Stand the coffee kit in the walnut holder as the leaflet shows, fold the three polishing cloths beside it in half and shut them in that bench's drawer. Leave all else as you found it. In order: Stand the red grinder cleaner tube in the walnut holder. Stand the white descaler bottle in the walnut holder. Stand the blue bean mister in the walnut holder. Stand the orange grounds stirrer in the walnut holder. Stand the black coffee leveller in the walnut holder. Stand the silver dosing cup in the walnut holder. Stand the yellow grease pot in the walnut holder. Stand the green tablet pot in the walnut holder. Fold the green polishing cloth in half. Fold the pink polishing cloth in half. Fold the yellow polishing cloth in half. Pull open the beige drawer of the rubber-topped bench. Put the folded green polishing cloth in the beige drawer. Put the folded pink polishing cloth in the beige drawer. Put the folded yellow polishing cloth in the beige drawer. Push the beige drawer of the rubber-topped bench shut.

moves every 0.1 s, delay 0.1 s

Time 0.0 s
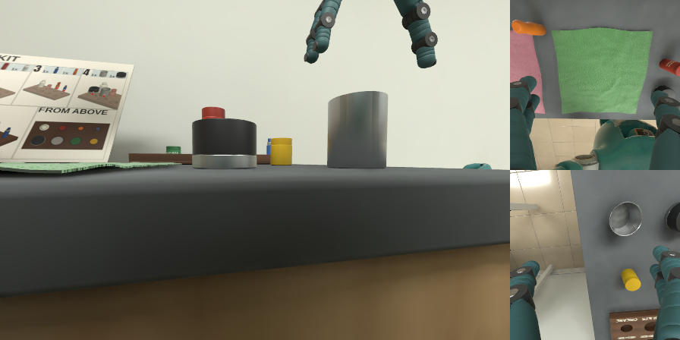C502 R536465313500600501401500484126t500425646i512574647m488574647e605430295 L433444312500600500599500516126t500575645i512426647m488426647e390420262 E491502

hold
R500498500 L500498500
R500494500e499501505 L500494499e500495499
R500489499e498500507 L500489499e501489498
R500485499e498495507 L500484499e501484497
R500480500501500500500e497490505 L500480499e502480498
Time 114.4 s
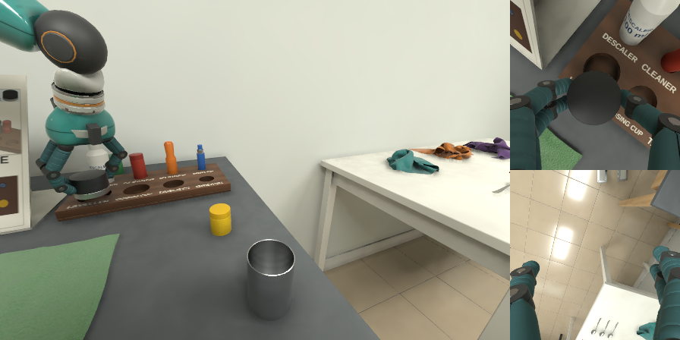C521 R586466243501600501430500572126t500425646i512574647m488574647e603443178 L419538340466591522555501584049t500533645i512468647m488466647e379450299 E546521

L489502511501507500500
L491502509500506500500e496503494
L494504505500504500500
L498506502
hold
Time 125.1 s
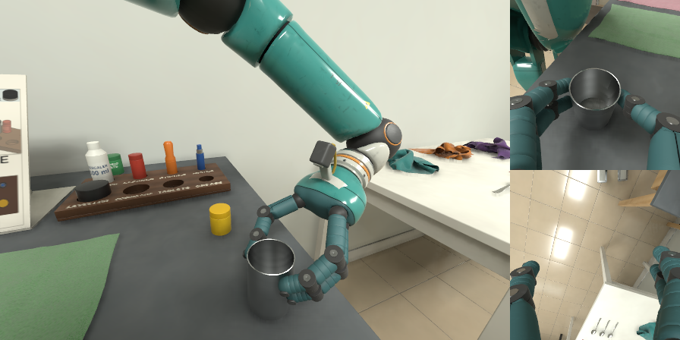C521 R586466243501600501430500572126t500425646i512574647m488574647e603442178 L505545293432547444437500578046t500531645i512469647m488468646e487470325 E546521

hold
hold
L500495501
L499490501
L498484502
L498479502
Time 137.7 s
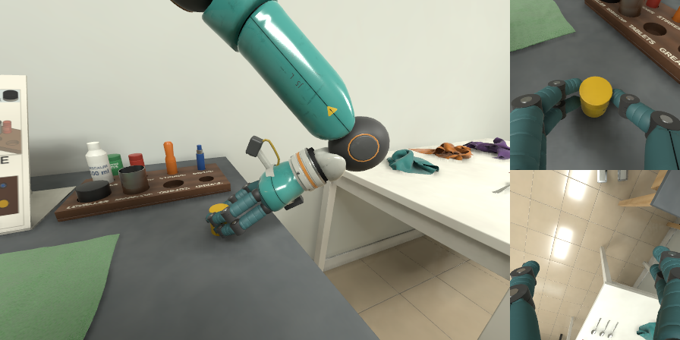C521 R586466243501600501430500572126t500425646i512574647m488574647e603443178 L486548324419556516519500598032t500526646i512477647m488476647e482463328 E546521

hold
Lt500492498i500507498m500506499
hold
hold
L499495501
L498489502
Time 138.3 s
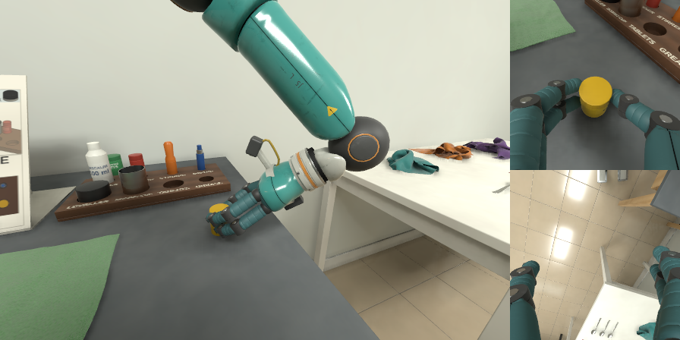C521 R586466243501600501430500572126t500425646i512574647m488574647e603443178 L486548324419556516519500598030t500525646i512478647m488477647e482463328 E546521

L498484502
L497480504500501500500
L495480511500504500500
L493482519500507500500
L491489527500510501500
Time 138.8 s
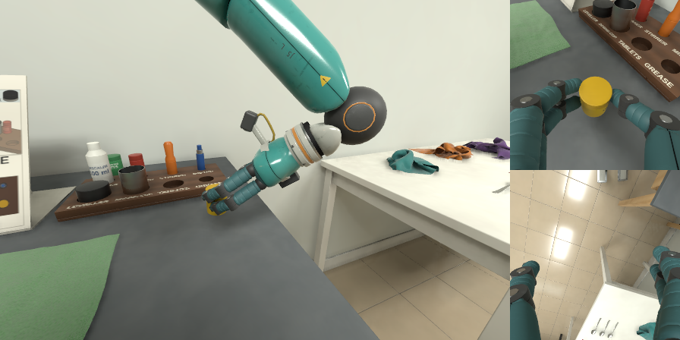C521 R586466243501600501430500572126t500425646i512574647m488574647e603443178 L484539328420556519523500597030t500525646i512478647m488477647e478456329 E546521

L490496532500513501500
L488500535500515501500
L488500536500516500500
L489500536500516500500e484491504
L489500535500515500500e484491503
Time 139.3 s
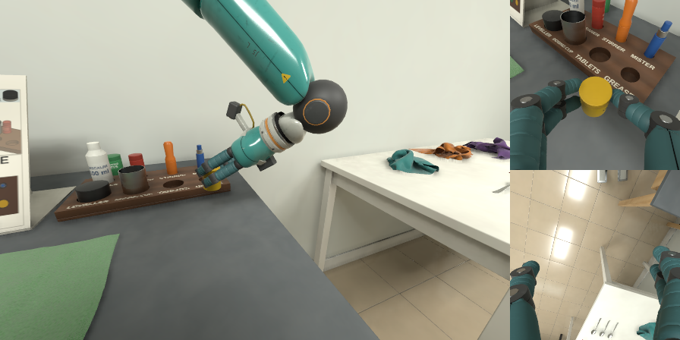C521 R586466243501600501430500572126t500425646i512574647m488574647e603443178 L478537347427556539547500588030t500525646i512478647m488477647e469452331 E546521

L489500533500514500500
L490499531501513500500
L489503525500511500500e480501505
L488504522500510500500e475506506
L489505518500508500500e476509506
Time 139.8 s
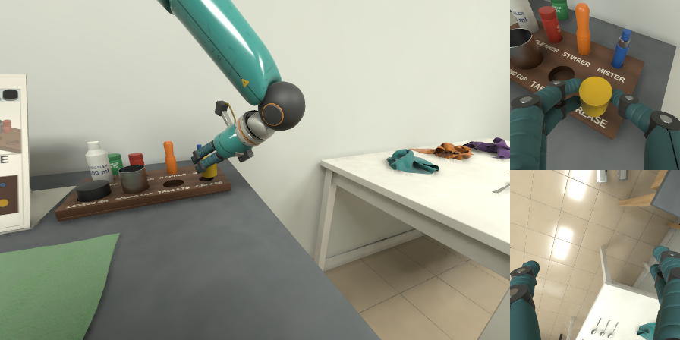C521 R586466243501600501430500572126t500425646i512574647m488574647e603442178 L473537362437556554565500576030t500525646i512478647m488477647e460449333 E546521

L490505514501506500500e479509504
L493508507e489510503
L498506503500501500500
hold
hold
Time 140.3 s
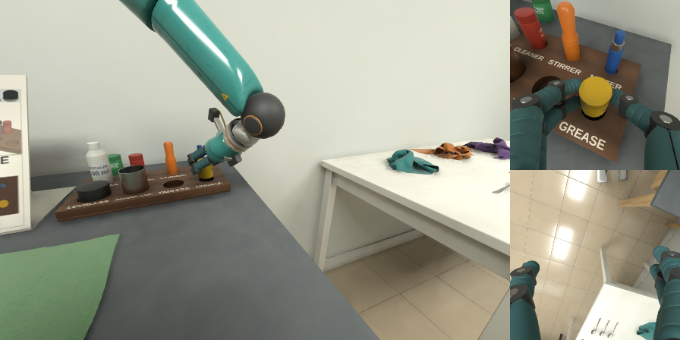C521 R586466243501600501430500572126t500425646i512574647m488574647e603443178 L469541369442556559572500570030t500525646i512478647m488477647e452454335 E546521

L500500500
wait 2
L500501500
L500502499
L500503499
L500503500
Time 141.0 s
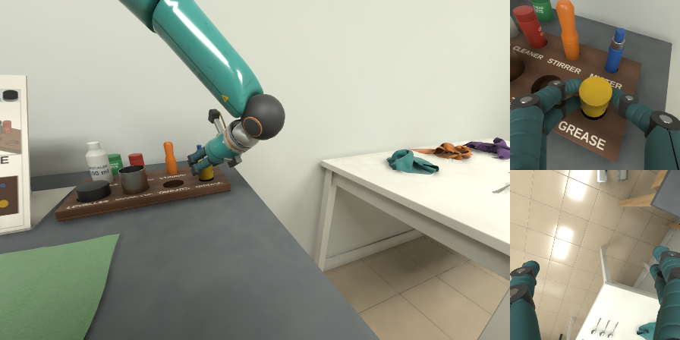C521 R586466243501600501430500572126t500425646i512574647m488574647e603443178 L469542368442556559572500570030t500525646i512478647m488477647e452454335 E546521

L500502500
hold
hold
hold
L501500500
L501501500
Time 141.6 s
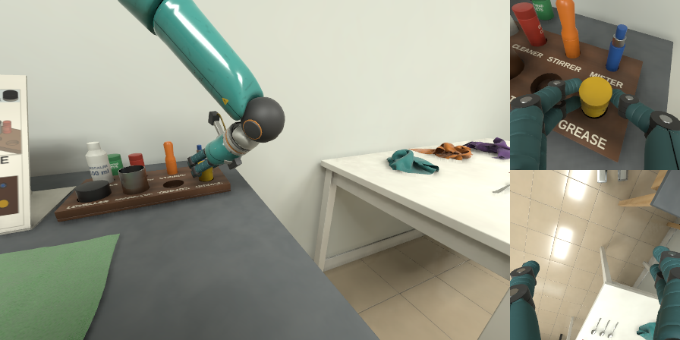C521 R586466243501600501430500572126t500425646i512574647m488574647e603443178 L469543368442556559572500570030t500525646i512478647m488477647e452455335 E546521

L501502500
L500503500
L500503500
L500503500
hold
